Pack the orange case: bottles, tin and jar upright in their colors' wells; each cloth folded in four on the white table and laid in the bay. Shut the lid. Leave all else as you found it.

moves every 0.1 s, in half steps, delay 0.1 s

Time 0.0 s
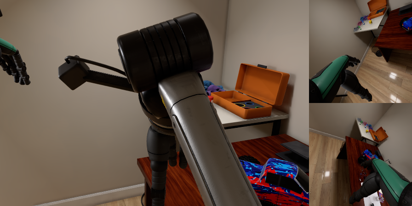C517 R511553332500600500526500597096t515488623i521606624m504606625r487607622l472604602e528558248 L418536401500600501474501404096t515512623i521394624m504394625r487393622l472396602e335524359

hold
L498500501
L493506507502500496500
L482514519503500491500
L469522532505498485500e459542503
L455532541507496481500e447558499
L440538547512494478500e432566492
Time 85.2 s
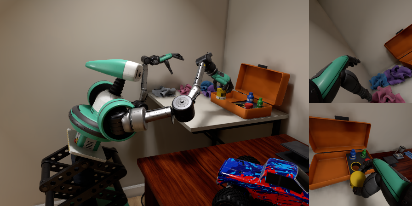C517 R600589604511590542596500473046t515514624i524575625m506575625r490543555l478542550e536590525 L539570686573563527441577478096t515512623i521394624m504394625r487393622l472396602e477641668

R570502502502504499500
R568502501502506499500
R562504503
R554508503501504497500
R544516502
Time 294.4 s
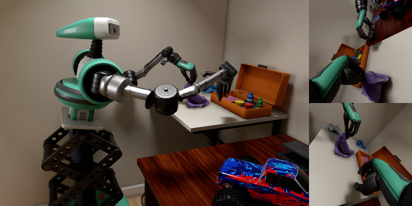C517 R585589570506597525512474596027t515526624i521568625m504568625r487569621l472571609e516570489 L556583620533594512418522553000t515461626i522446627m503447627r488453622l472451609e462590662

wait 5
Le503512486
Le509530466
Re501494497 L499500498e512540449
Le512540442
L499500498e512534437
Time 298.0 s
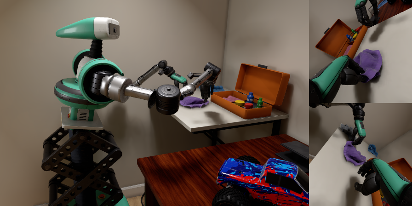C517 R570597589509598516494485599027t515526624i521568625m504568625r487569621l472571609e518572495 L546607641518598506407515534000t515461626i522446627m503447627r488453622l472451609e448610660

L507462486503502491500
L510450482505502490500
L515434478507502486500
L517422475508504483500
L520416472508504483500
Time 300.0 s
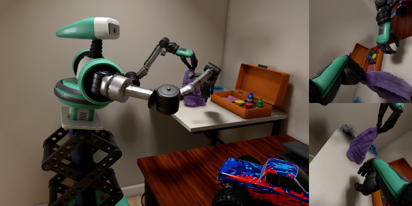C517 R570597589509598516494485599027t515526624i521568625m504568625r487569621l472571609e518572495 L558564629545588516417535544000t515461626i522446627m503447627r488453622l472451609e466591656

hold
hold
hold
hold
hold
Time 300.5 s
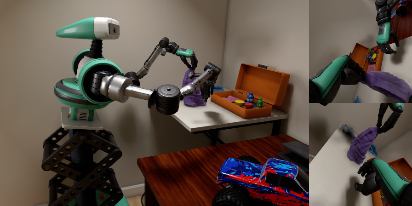C517 R570597589509598516494485599027t515526624i521568625m504568625r487569621l472571609e518572495 L558564629545588516417535544000t515461626i522446627m503447627r488453622l472451609e466591656

hold
hold
hold
hold
hold
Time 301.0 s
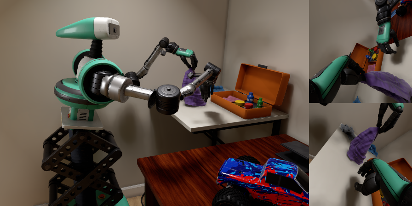C517 R570597589509598516494485599027t515526624i521568625m504568625r487569621l472571609e518572495 L558564629545588516417535544000t515461626i522446627m503447627r488453622l472451609e466591656

hold
hold
hold
hold
hold
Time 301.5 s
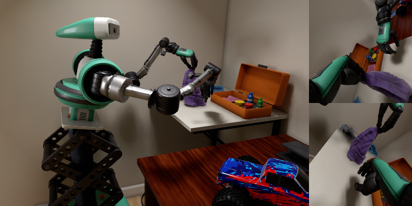C517 R570597589509598516494485599027t515526624i521568625m504568625r487569621l472571609e518572495 L558564629545588516417535544000t515461626i522446627m503447627r488453622l472451609e466591656

hold
hold
hold
hold
hold
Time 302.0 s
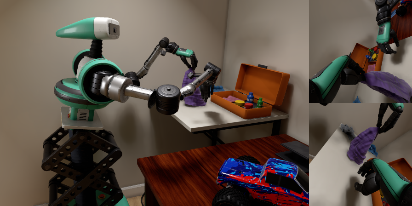C517 R570597589509598516494485599027t515526624i521568625m504568625r487569621l472571609e518572495 L558564629545588516417535544000t515461626i522446627m503447627r488453622l472451609e466591656

hold
hold
hold
L497486499502500496500
L497472499505500492500
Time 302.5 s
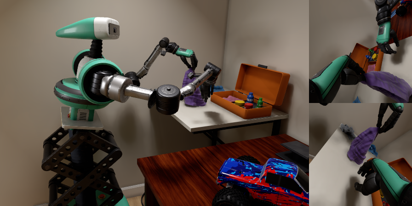C517 R570597589509598516494485599027t515526624i521568625m504568625r487569621l472571609e518572495 L558563629546587517418535544000t515461626i522446627m503447627r488453622l472451609e466591656

L497452499506500487500
L497438499507500481500
L496418498510500475500
L496408498510500472500
L496412498510500475500e507466510
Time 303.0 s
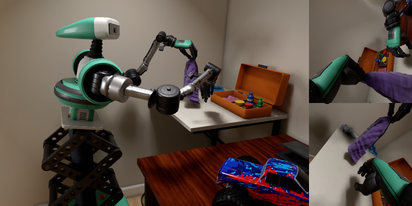C517 R570597589509598516494485599027t515526624i521568625m504568625r487569621l472571609e518572495 L558547629560577522424545547000t515461626i522446627m503447627r488453622l472451609e467587657

L496428498508500480500
L497450499506500484500
L498470501503502491500
L498486501502500496500
hold
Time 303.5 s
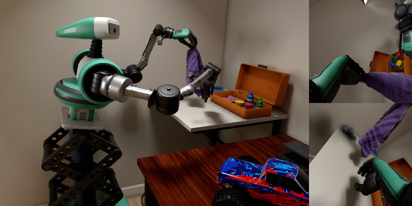C517 R570597589509598516494485599027t515526624i521568625m504568625r487569621l472571609e518572495 L558532629570566526431553550000t514461626i522446627m503446627r488453622l472451609e469580658

hold
hold
hold
hold
L500498500
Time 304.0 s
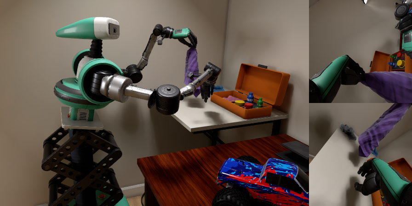C517 R570597589509598516494485599027t515526624i521568625m504568625r487569621l472571609e518572495 L558532629570566527431553550000t514461626i522446627m503446627r488453622l472451609e469580658

hold
hold
hold
hold
hold
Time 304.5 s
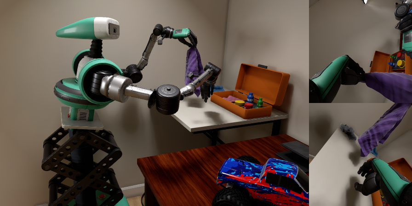C517 R570597589509598516494485599027t515526624i521568625m504568625r487569621l472571609e518572495 L558532629570566527431553550000t514461626i522446627m503446627r488453622l472451609e469580658

hold
hold
hold
hold
hold
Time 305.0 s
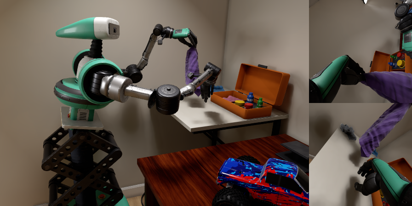C517 R570597589509598516494485599027t515526624i521568625m504568625r487569621l472571609e518572495 L558532629570566527431553550000t514461626i522446627m503446627r488453622l472451609e469580658

hold
hold
hold
hold
hold
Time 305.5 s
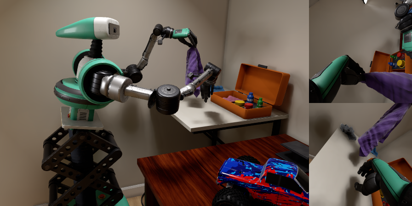C517 R570597589509598516494485599027t515526624i521568625m504568625r487569621l472571609e518572495 L558532629570566527431553550000t514461626i522446627m503446627r488453622l472451609e469580658

hold
hold
hold
hold
hold
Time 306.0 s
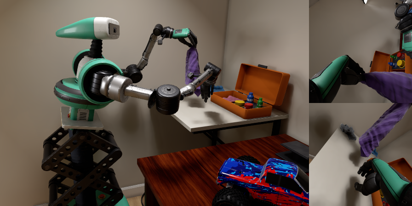C517 R570597589509598516494485599027t515526624i521568625m504568625r487569621l472571609e518572495 L558532629570566527431553550000t514461626i522446627m503446627r488453622l472451609e469580658

hold
hold
hold
hold
hold
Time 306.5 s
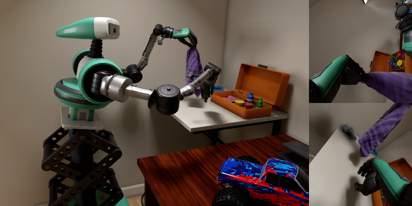C517 R570597589509598516494485599027t515526624i521568625m504568625r487569621l472571609e518572495 L558532629570566527431553550000t514461626i522446627m503446627r488453622l472451609e469580658

Re500518507
R498500501e498538516
Re497546521
R498500501e496546527
Re495548532
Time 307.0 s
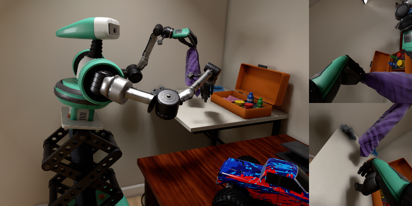C517 R570597589509598516494485599027t515526624i521568625m504568625r487569621l472571609e517578497 L558532629570566527431553550000t514461626i522446627m503446627r488453622l472451609e469580658

R498500501500498500500e494546535
Re495544539
R498500501e492542543
R497500502e490540547
Re490534547
